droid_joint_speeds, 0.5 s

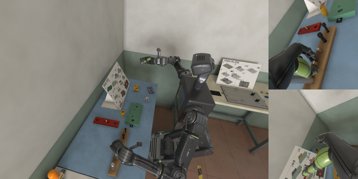R joints 69 81 -43 141 -141 96 -21, 455 -361 1183, 93 20 -31, 15 -97 -18, 96, tips 15 -12 123, 21 106 124, 4 106 125, -13 107 122, -28 104 102. L joints 23 54 -5 92 82 -81 -41, 477 375 895, 3 -3 -100, -67 75 -4, 20, tips 15 -29 124, 24 -65 126, 6 -64 125, -10 -40 66, -22 -39 59. Torso joints 399. Base. Camera 363 718 1758, 10 -75 -66, -98 -18 6

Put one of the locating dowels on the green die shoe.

[0.00, 0.00, 0.00, 0.00, 0.00, 0.00, 0.00, 0.00, 0.000, 0.000, 0.000, 0.000, 0.000, 0.000, 0.000, 0.000, 0.000, 0.000, 0.000, 0.000, 0.000, 0.000, 0.000, 0.00, 0.00, 0.00, 0.00, 0.00, 0.00, 0.00, 0.91, 0.000, -0.014, 0.001, 0.000, 0.018, -0.001, 0.000, 0.014, 0.000, 0.000, 0.000, 0.000, 0.000, 0.000, 0.000, 0.000, 0.000, 0.000, 0.000]
